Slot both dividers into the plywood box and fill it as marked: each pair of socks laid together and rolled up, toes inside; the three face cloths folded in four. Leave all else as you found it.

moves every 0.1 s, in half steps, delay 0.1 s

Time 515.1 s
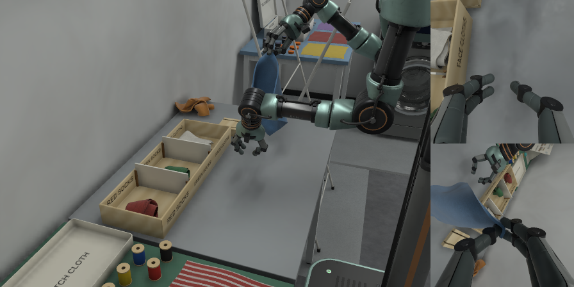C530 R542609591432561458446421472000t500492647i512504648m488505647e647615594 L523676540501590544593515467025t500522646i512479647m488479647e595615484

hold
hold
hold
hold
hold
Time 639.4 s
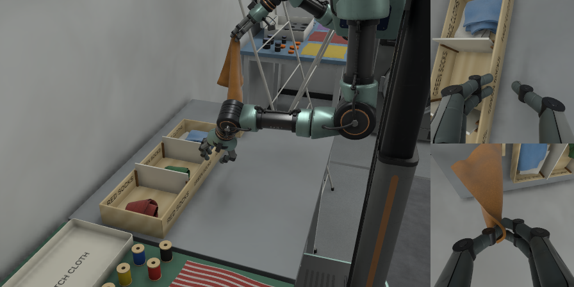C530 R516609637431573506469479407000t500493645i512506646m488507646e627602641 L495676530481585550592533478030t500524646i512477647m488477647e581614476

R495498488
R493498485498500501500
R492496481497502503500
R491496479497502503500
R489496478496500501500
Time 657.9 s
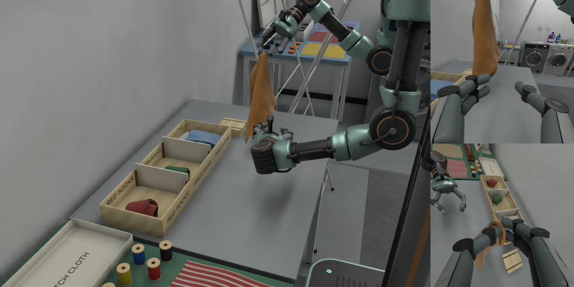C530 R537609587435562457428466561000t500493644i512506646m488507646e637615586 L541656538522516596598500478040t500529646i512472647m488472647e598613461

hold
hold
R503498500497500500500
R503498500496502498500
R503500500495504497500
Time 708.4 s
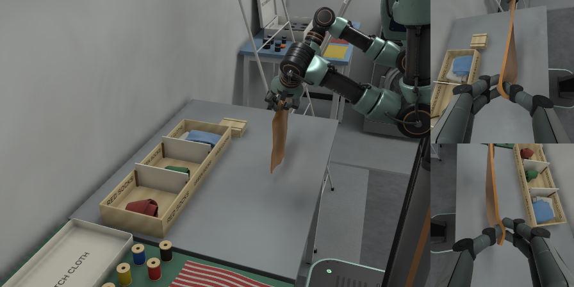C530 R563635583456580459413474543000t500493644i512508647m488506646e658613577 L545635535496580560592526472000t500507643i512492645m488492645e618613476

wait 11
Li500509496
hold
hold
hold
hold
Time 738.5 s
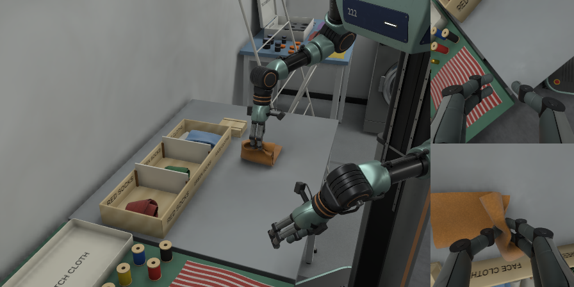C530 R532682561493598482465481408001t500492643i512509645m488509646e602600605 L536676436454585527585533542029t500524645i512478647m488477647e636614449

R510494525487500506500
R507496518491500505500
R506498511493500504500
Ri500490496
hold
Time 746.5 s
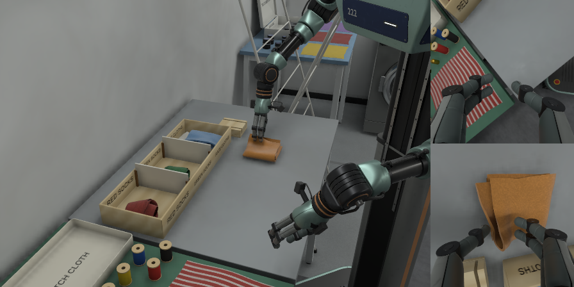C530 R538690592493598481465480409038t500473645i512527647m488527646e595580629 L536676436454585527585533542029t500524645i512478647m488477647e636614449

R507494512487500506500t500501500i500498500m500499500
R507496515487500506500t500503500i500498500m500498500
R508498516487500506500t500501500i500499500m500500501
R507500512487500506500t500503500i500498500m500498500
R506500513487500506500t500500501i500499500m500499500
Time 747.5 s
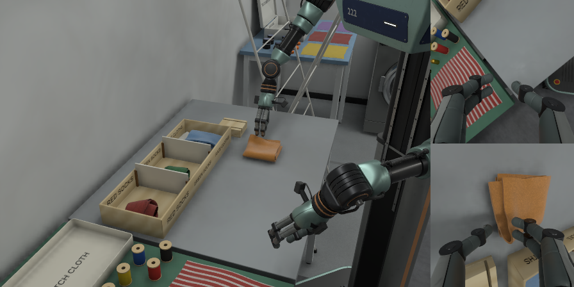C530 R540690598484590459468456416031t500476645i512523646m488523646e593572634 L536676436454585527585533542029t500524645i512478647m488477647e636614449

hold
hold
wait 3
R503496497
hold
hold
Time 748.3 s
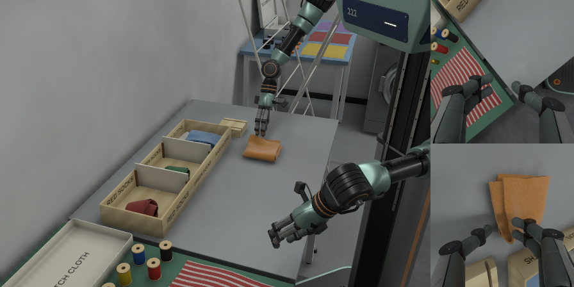C530 R540690598484590459468456416031t500476645i512523646m488523646e593572634 L536676436454585527585533542029t500524645i512478647m488477647e636614449

hold
R505492493504500499500i500501500
R510484487507500496500t500498500i500502500m500502500
R512476480513500494500
R512472474518500493500t500498500i500502500m500502500
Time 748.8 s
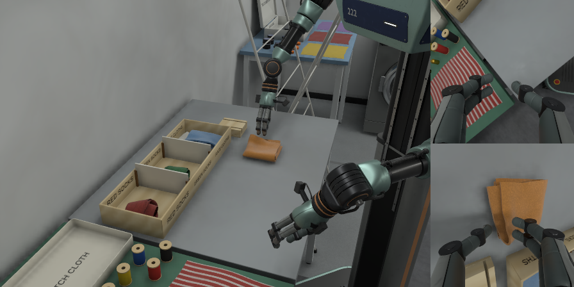C530 R542687596487592464467461414033t500474646i512524646m488525646e592568636 L536676436454585527585533542029t500524645i512478647m488477647e636614449

R510474468521500493500
R506478469522500492500t500498500i500502500m500502500
R499486470522502492500t500499500
R491494471522502492500t500498500
R489498468522500492500t500499500i500501500m500501500
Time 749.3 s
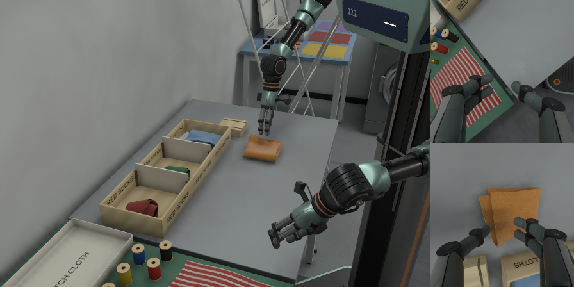C530 R543683589492598481465479409037t500472646i512527646m488527647e593569635 L536676436454585527585533542029t500524645i512478647m488477647e636614449

R486498465522500492500t500499500i500501500m500501500
R487500462522500492500
R487500459521500491500t500499500i500501500m500501500
R487500459521500491500
R487500462522500492500
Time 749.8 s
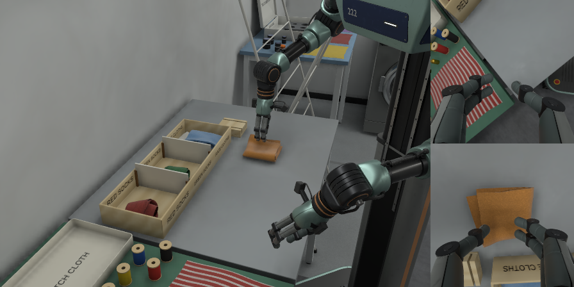C530 R538683579501600503464503407040t500471646i512528646m488528647e601594614 L536676436454585527585533542029t500524645i512478647m488477647e636614449

R488502463522500492500
R488504466519500492500i500501500
R490512472518500493500
R492522475518500493500
R495530478516500494500
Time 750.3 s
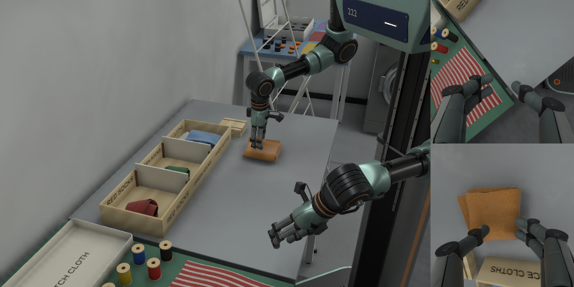C530 R535685571507598519465520409041t500471646i512529646m488528647e601607594 L536676436454585527585533542029t500524645i512478647m488477647e636614449

R496534483515500496500
R497530490510500497500
R500522497507500496500
R503518500506500498500
R501514502504500499500
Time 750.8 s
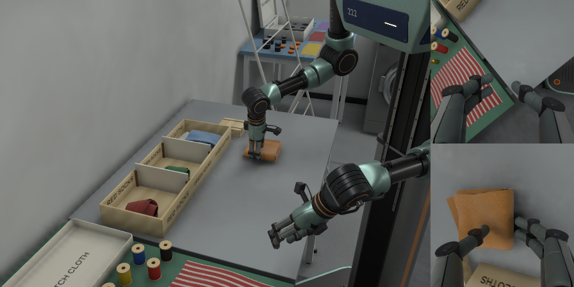C530 R534694568512595530466532412041t500471646i512529646m488528647e597612578 L535676436454585527585533542029t500524645i512478647m488477647e636614449

R501510502504500499500
R503508500
R502504499
hold
hold
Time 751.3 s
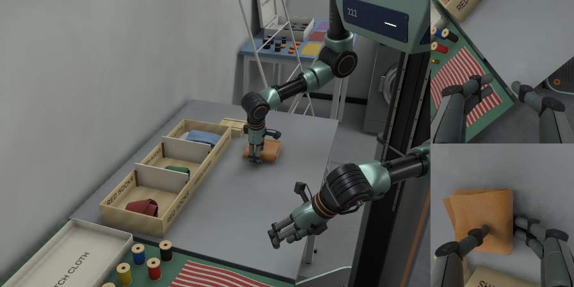C530 R534696568512594532466534412041t500471646i512529646m488528647e596613577 L536676436454585527585533542029t500524645i512478647m488477647e636614449

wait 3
R503498503
hold
R501500502
hold
hold
R501498502i500499500
R503498503503500500500t500502500i500497500m500498500
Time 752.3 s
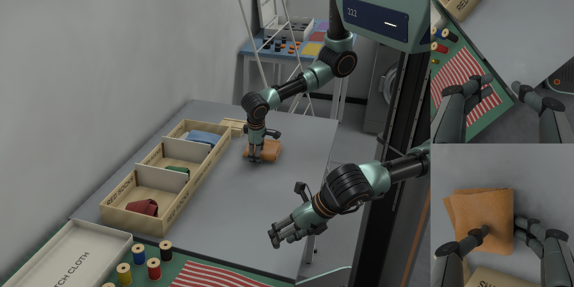C530 R534696569512594532466534412041t500471646i512529646m488528647e596613577 L536676436454585527585533542029t500524645i512478647m488477647e636614449

R504500505504500499500t500505498m500496499
R504500505504500499500t500510497i500493498m500492498
R504500505504500499500t500514496i500490497m500490497
R504500505506500498500i500491498m500491498
R504500507506500498500t500508498i500493499m500493499
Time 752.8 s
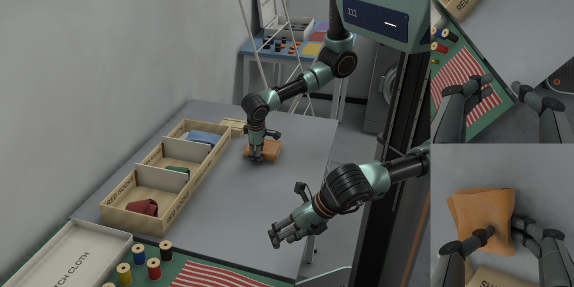C530 R535696570513593535466538414021t500482642i512520644m488519644e596613576 L536676436454585527585533542029t500524645i512478647m488477647e636614449

R504500507506500498500t500506499i500495499m500494499
R502500506506500498500i500495500m500495500
R504500505506500498500t500505500i500495500m500495500
R504498505506500498500
R503498503506500498500t500506499i500495499m500495499
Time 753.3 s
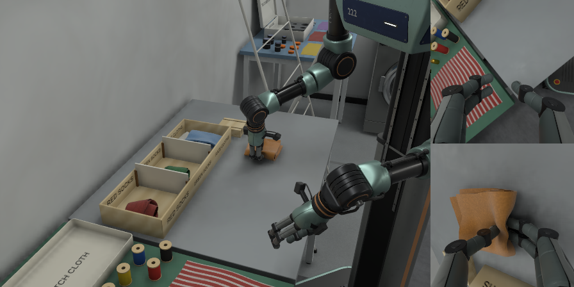C530 R535696571516590541467544416008t500488643i512514645m488513644e595613574 L536676436454585527585533542029t500524645i512478647m488477647e636614449

R501500502506500498500t500506498i500495499m500494499
R501500502506500498500t500507498i500494499
R504498502504500499500m500494499
hold
R501500502502500499500t500508497i500494498m500493498
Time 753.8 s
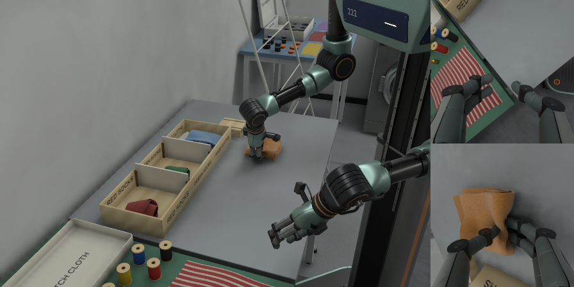C530 R536696572517588545468548418006t500489643i512512645m488511645e594614572 L535676436454585527585533542029t500524645i512478647m488477647e636614449

R501500502
Rt500509497i500493498
hold
hold
Rt500509496m500492497
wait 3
R503488503
R504476505498500501500
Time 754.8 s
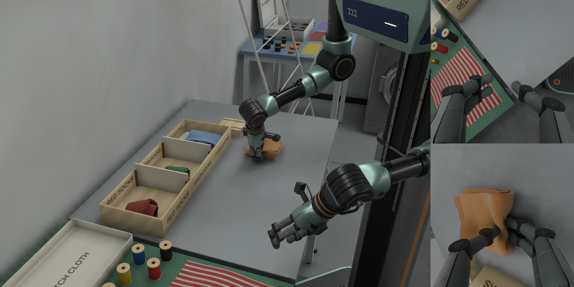C530 R536695572518587545468549418005t500489644i512512645m488511645e594614572 L536676436454585527585533542029t500524645i512478647m488477647e636614449

R504460507497500503500
R504450507494500502500i500493498
R504444507494500502500
R506442508496500501500
R504440507496500501500t500510496
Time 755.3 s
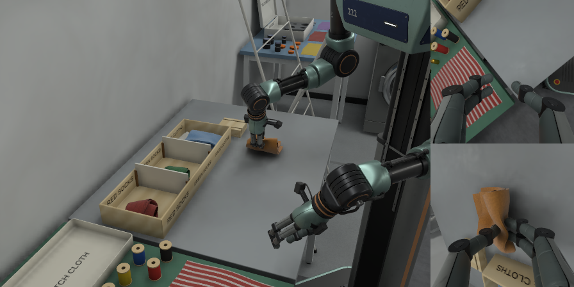C530 R536682574516590541467544416005t500489644i512511646m488511645e599612579 L536676436454585527585533542029t500524645i512478647m488477647e636614449

R502440506494500502500i500493497
R502440506494500502500
R501436507494500502500
R499436508494500502500i500492497
R496438508491500502500
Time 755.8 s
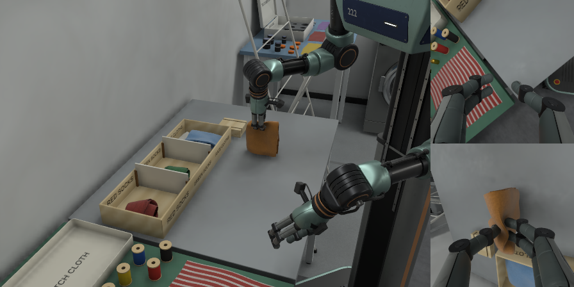C530 R536665575513592536467538414005t500489644i512512646m488511645e599609590 L536676436454585527585533542029t500524645i512478647m488477647e636614449

R495446507493500501500
R492450506496500501500
R478458511496502501500
R460462518494502502500
R440464524
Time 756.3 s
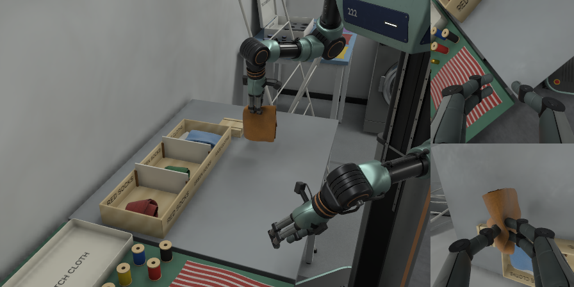C530 R532654577512594531466533412005t500490644i512512646m488511645e593605601 L536676436454585527585533542029t500524645i512478647m488477647e636614449

R422466528
R415474529497500500500
R419484528
R422490525
R425496526
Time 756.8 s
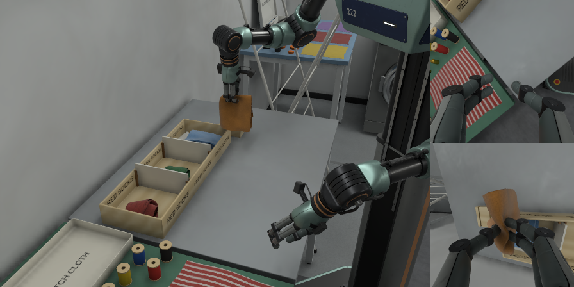C530 R511647585512595529466531411005t500490644i512512646m488511645e571597613 L535676436454585527585533542029t500524645i512478647m488477647e636614449

R422498525
R422500525
R421502524
R424502524
R434500521
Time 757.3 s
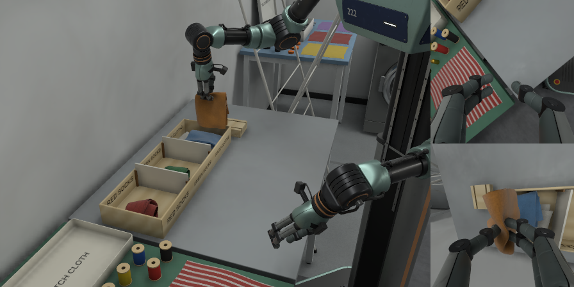C530 R487648592512595528466531411005t500490644i512512646m488511645e553597605 L535676436454585527585533542029t500524645i512478647m488477647e636614449

R445500515
R462498511
R477498506
R490498503
hold
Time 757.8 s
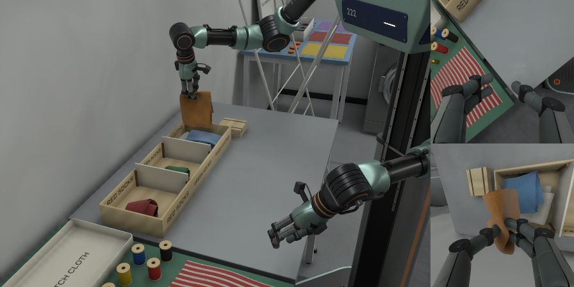C530 R477648595512595529466531411005t500490644i512512646m488511645e547597600 L535676436454585527585533542029t500524645i512478647m488477647e636614449

hold
hold
hold
hold
hold
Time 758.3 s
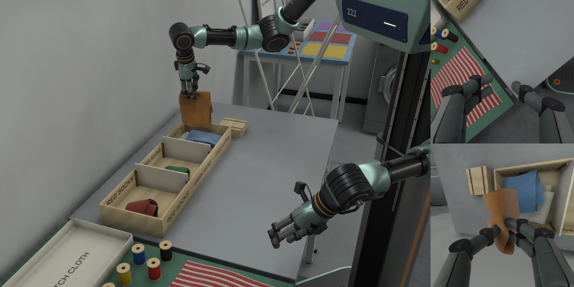C530 R476648595512595529466531411005t500490644i512512646m488511645e546597600 L535676436454585527585533542029t500524645i512478647m488477647e636614449

R504496499
hold
hold
hold
hold
R504502505
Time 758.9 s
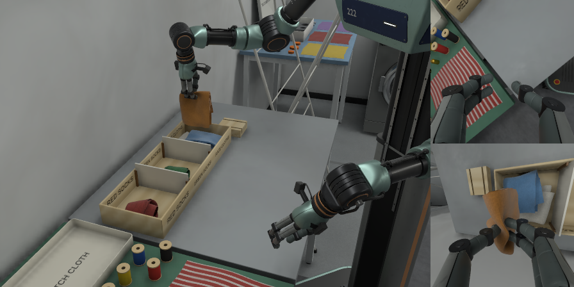C530 R477648595512595529466531411005t500490644i512512646m488511645e546597600 L535676436454585527585533542029t500524645i512478647m488477647e636614449

R506506511501500502500
R510510518503500500500
R511512522
R509512521504500499500
R507514515
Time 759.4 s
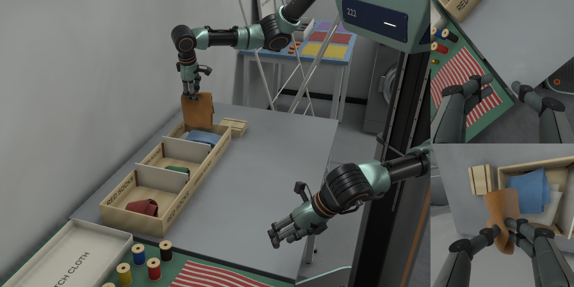C530 R478651600512594531466533412005t500490644i512512646m488511645e548596602 L536676436454585527585533542029t500524645i512478647m488477647e636614449

R504514502504500499500
R502512496
R498512488504500499500
R499512486
R497512484502500499500
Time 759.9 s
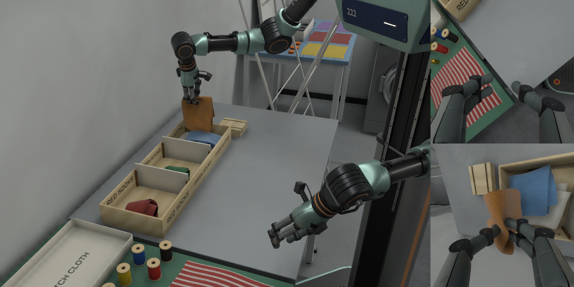C530 R478656599513593534466537413005t500490644i512512646m488511645e548599598 L535676436454585527585533542029t500524645i512478647m488477647e636614449

R497512484502500499500
R497512487
R497514487
R496514485
R497514484498500501500
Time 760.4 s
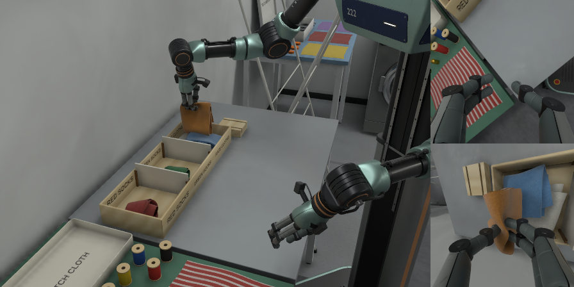C530 R476660595514593535466537414005t500490644i512512646m488511645e546601592 L535676436454585527585533542029t500524645i512478647m488477647e636614449

R499514486497500503500
R499514486
R496514485497500503500
R496516485497500503500
R497516487497500503500
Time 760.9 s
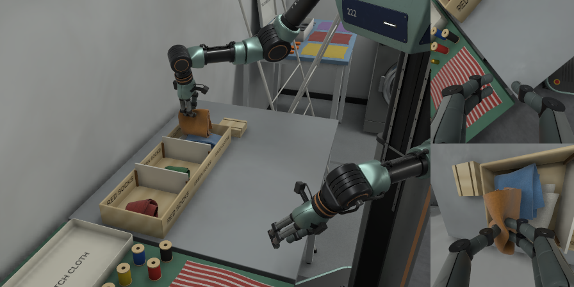C530 R475664592513594532466535413005t500490644i512512646m488511645e545602589 L536676436454585527585533542029t500524645i512478647m488477647e636614449

R499516486494500502500
R497516487493500504500
R497516487493500504500
R497516487493500504500
R497516487491500505500
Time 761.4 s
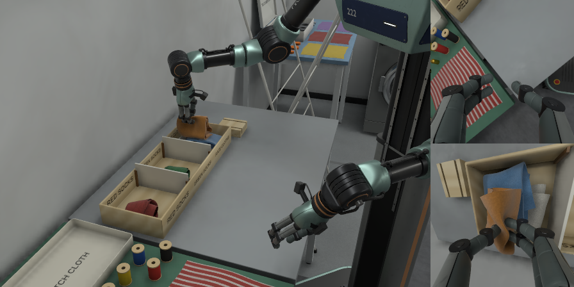C530 R473670588510596526465528411004t500490644i512512646m488511645e545602586 L535676436454585527585533542029t500524645i512478647m488477647e636614449

R498518488490500503500m500492497
R498516488491500502500
R497516487491500505500
R499518486491500505500
R499518486490500503500
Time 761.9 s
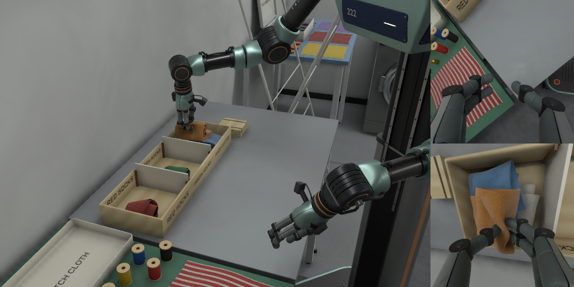C530 R472676584507598518464519409004t500490644i512512646m488511646e545603586 L535676436454585527585533542029t500524645i512478647m488477647e636614449

R496518485491498505500
R497516487491500505500
R498514488493500504500
R499510493494500502500
R501506494494500502500m500491497
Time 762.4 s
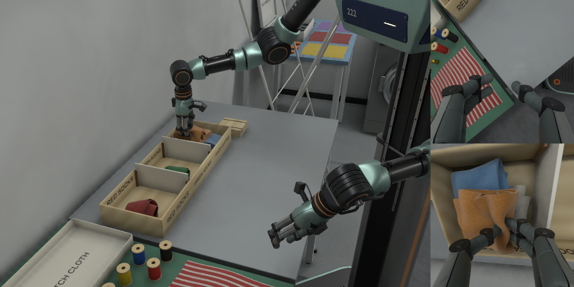C530 R471680581504599511464512407004t500490644i512512646m488511646e545603585 L535676436454585527585533542029t500524645i512478647m488477647e636614449

R500502497
R503500500500500500500
Rt500509496
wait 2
R502502499498500501500
R502506496
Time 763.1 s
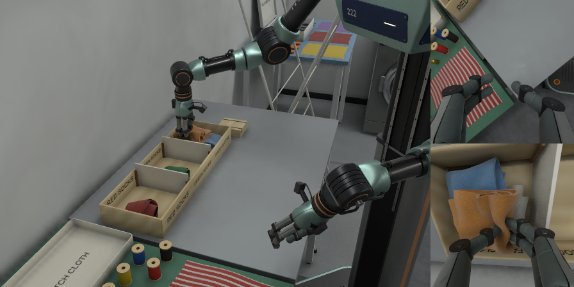C530 R470681580504599510464510407004t500490644i512512646m488511646e545603585 L535676436454585527585533542029t500524645i512478647m488477647e636614449

R502506496496500501500
R499504496494500502500
R500502497494500502500
R502500496494500502500
R500498497494500502500t500506498i500493498m500493498
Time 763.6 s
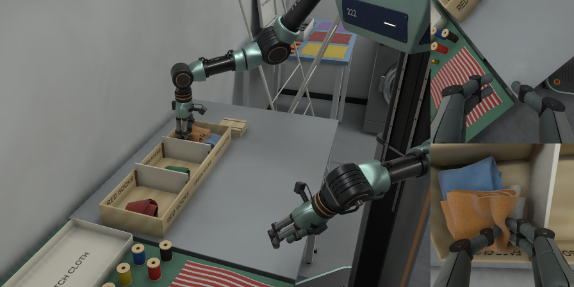C530 R470683579503600506464506407004t500491644i512512646m488511646e545603585 L535676436454585527585533542029t500524645i512478647m488477647e636614449

R502498499494500502500t500498500i500500499m500500499
R502498499494500502500t500493502i500503500m500504500
R502496499495500504500t500492502i500504500m500505500
R503496500495500504500t500490501i500506500m500507500
R504496502494500502500t500492501m500505500
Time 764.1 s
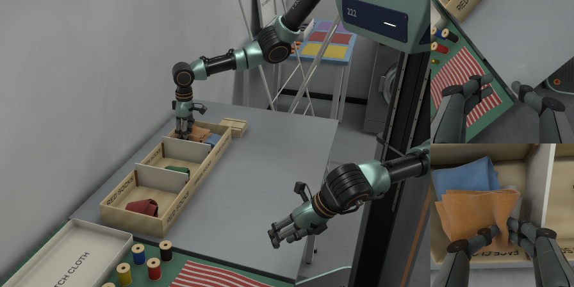C530 R470683578500600500464500407015t500484645i512516646m488516647e546603588 L535676436454585527585533542029t500524645i512478647m488477647e636614449

R503494500494500502500t500491500i500505500m500505500
R503494500494500502500t500491500i500504500m500504500
R503494500496500501500t500492500i500504500
R503492500t500494500i500504500m500503500
R504480502
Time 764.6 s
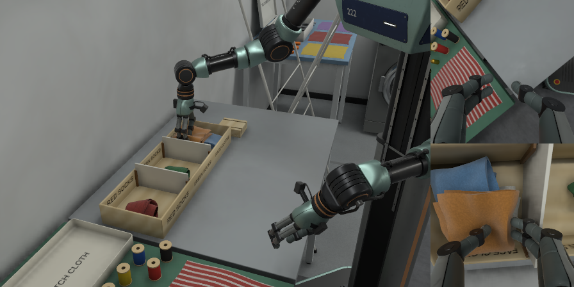C530 R470682578498600496464495407033t500472645i512522646m488522647e547602590 L536676436454585527585533542029t500524645i512478647m488477647e636614449

R505466503503500500500i500503500m500503500
R505452503504500499500t500502500
R505448503504500499500t500503500m500502500
R505454503504500499500t500503500
R504466502503500497500
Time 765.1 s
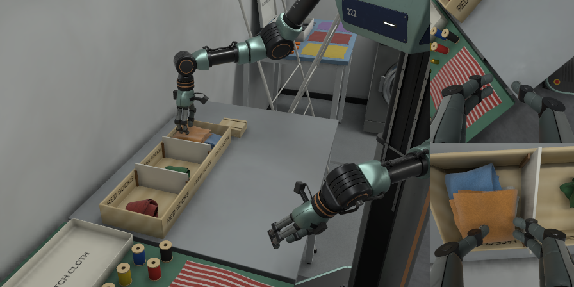C530 R471673580499600498464498407037t500471645i512526646m488525647e549601594 L535676436454585527585533542029t500524645i512478647m488477647e636614449

R503478500
hold
hold
hold
R507490496501502502500t500498500i500502500m500502500 Lt500501500i500499500m500499500
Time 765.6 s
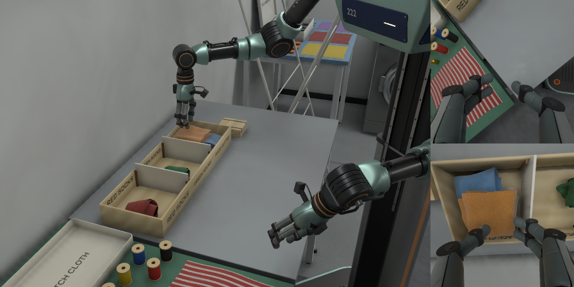C530 R471668580500600500464500407036t500472645i512526646m488526647e549600596 L535676436454585527585533542029t500524645i512478647m488477647e636614449

R515482490500504503500t500496500i500505500m500505500 Lt500504500i500496500m500497500
R526474484499506506500t500494500i500507500m500507500 Lm500497500
R538468477499508508500t500497500i500504500m500504500 Lt500504500i500496500m500496500
R547462472498510510500t500492500i500508500m500508500 Lt500504500i500496500m500495500
R550464469495512509500t500496500i500504500m500504500 Li500496500
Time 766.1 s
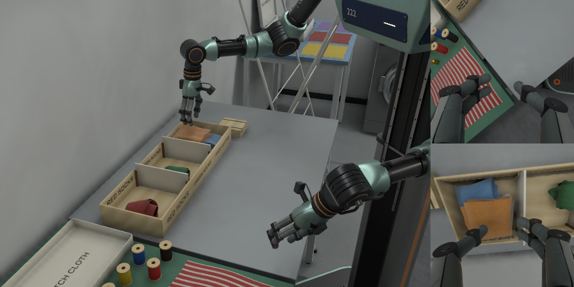C530 R477662576495600500459498409047t500468645i512532647m488532647e554601600 L535676436454585527585533542038t500528645i512473647m488474647e636614449

R550470466495512509500t500489500i500510500m500510500 Lt500506500i500494500m500494500
R548480468496510508500t500497500i500504500m500504500 Lt500504500i500496500m500497500
R553490467496510508500t500490500i500510500m500510500 Lt500508500i500492500m500492500
R557496463494512508500t500497500i500504500m500504500 Lt500503500i500496500m500496500
R566498458494512508500t500489500i500511500m500511500 Lt500509500i500491500m500490500
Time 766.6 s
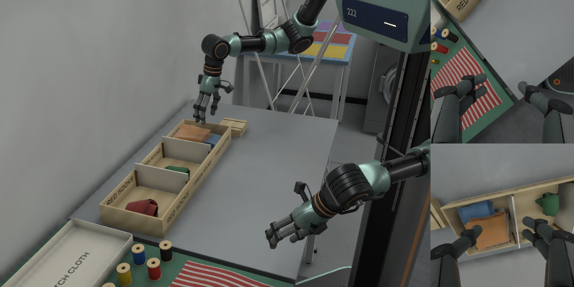C530 R492657566485599496449489415071t500456646i512543647m488543647e570601607 L535676436454585527585533542055t500536645i512465647m488465647e636614449

R575498456492512509500t500496500i500504500m500504500 Lt500503500i500496500m500496500
R578498453492514509500t500489500i500510500m500510500 Lt500510500i500490500m500490500
R581500451492514509500t500496500i500504500m500504500 Lt500504500i500496500m500497500
R581500451492512509500t500490500i500510500m500510500 Lt500510500i500491500m500491500
R574500454494510508500t500498500i500503500m500503500 Lt500504500i500496500m500496500
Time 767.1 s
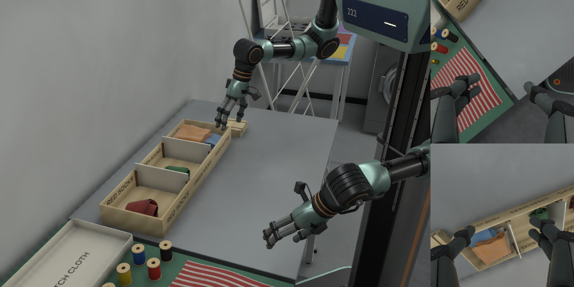C530 R512657553475597492440478423091t500445646i512553647m488553647e594606600 L536676436454585527585533542073t500546646i512456647m488456647e636614449

R566498461495510507500t500491500i500509500m500509500 Lt500508500i500492500m500492500
R556498467494510505500t500498500i500502500m500502500 Lt500504500i500496500m500496500
R541500477495506504500t500494500i500506500m500506500 Lt500505500i500495499m500495500
R525500487497504503500m500504499
R512500495
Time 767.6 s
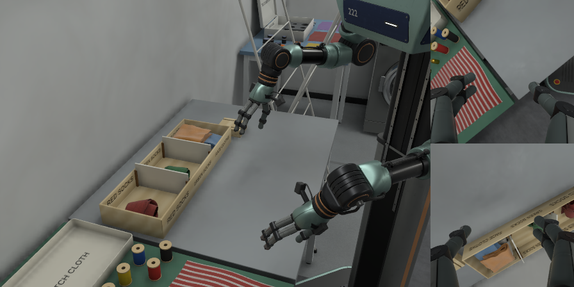C530 R525657545470595490436472428105t500438646i512561647m488561647e613606585 L536676436454585527585533542088t500553646i512448647m488449647e636614449

R504500499 Li500499500
hold
hold
hold
hold
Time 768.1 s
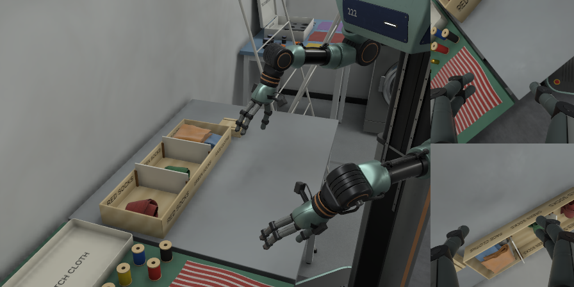C530 R526657544470595489436472429110t500436646i512563647m488563646e616605583 L536676436454585527585533542090t500554646i512447647m488447647e636614449

hold
hold
hold
hold
hold
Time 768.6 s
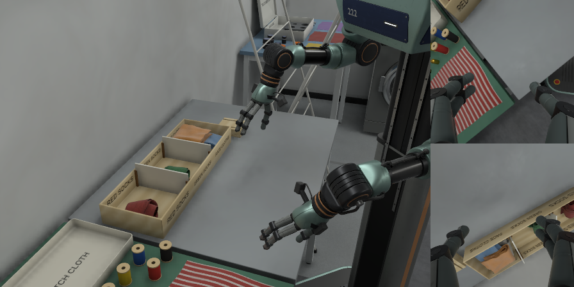C530 R526657544470595489436472429110t500436646i512563647m488563646e616605583 L536676436454585527585533542090t500554646i512447647m488447647e636614449

done
